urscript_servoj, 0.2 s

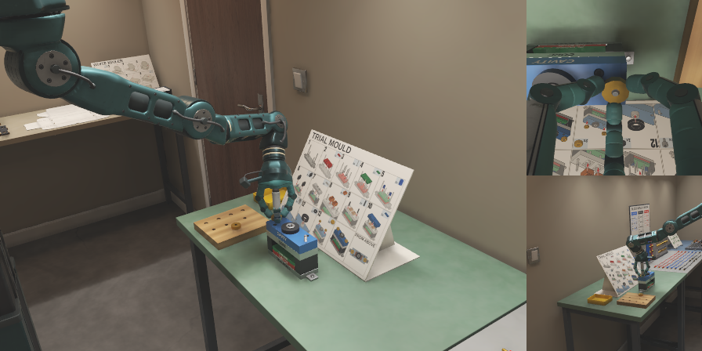R joints -14 54 25 -29 -107 -49, 575 71 118, -1 0 -100, 48 88 0, 25, tips 0 -21 152, 20 12 152, -17 10 152. Torso joints 831. Base. Camera 17 -977 746, 41 82 -39, 88 -47 -7
servoj([-0.2459, 0.9467, 0.4283, -0.5140, -1.8597, -0.8541])
rq_move(211)
set_thumb([0.000, -0.021, 0.152])
set_index([0.020, 0.012, 0.152])
set_middle([-0.017, 0.010, 0.152])
set_torso([0.831])
set_base([0.000, 0.000, 0.0000])

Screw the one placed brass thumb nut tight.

servoj([-0.2580, 0.8793, 0.5729, -0.5689, -1.8730, -0.9873])
rq_move(209)
set_index([0.021, 0.012, 0.152])
set_middle([-0.018, 0.011, 0.151])
